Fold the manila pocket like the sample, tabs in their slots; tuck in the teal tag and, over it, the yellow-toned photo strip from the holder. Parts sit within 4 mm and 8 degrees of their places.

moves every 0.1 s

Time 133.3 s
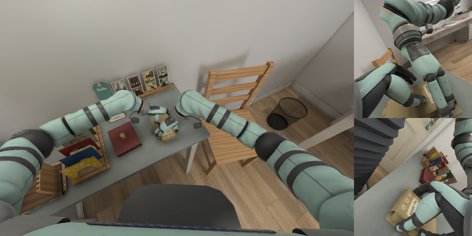C557 R490642321498600505407500462072t513497604i518581605m504582605e570599287 L489637329533588466412516454040t513487605i518434606m504435606e402591285 E502552

R501499499i500501500
Rt500501500 Lt499500500
Rt500501500
hold
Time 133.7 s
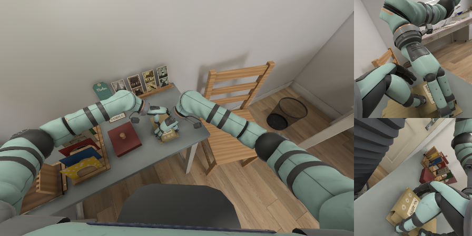C557 R490642321498600505407500462074t513496604i518582605m504582605e570599287 L489637329533588467412516454040t513487605i518434606m504435606e402591285 E502552

hold
R501498499500500501500
L501499499
R501498499499500501500 L501500499
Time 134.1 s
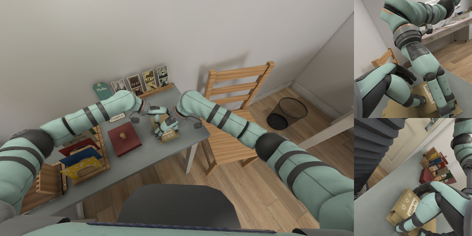C557 R490642321497600505407499462074t513496604i518582605m504583605e570599287 L489637329533588467412516454040t513487605i518434606m504435606e402591285 E502552

R500498499499500502500
hold
Rt500502500i500498500m500498500
R500499499500500501500t500505501i500496501m500499500
